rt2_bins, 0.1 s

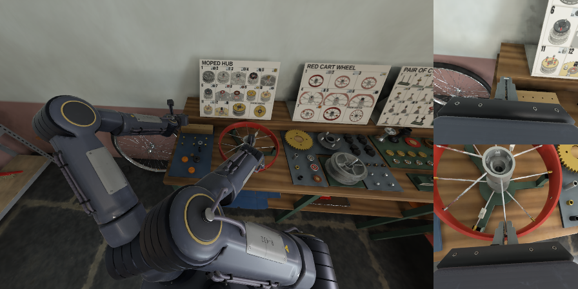R 411 -110 80, 42 -17 -89, -5 -98 17, 6. L 664 253 120, 86 1 -50, 1 -100 0, 2. Base. Head 5 52. Camera 49 8 679, 61 5 -79, 9 -100 0

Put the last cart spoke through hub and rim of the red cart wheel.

0 128 128 128 128 128 128 225 128 128 141 128 128 128 255 128 128 128 128 128
